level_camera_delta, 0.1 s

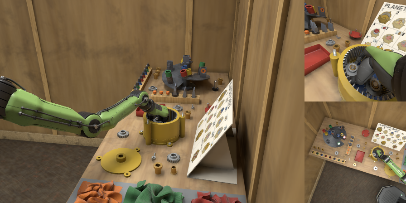R 17 722 1269, -7 93 37, 98 0 17, 31, tips 17 15 124, 15 76 125, 6 45 62, -10 43 56. Base. Camera 782, -1 44 90, 100 2 0

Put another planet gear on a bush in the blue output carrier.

R501500500500500500485t502514498i501488498m500500500r500500500 B500500500
